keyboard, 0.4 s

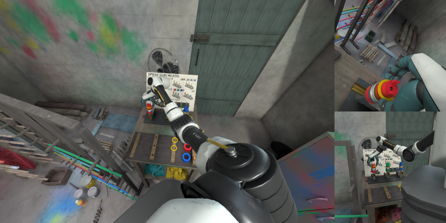R -131 566 612, 0 100 5, -99 -1 12, 34, tips 15 22 124, 24 72 125, 6 71 125, -10 41 61, -22 40 55. Base. Head -40 45. Camera 1538, 0 71 70, 100 0 0

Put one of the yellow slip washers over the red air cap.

> x2 thumb -1 -4 1 index 0 3 1 middle 0 3 1
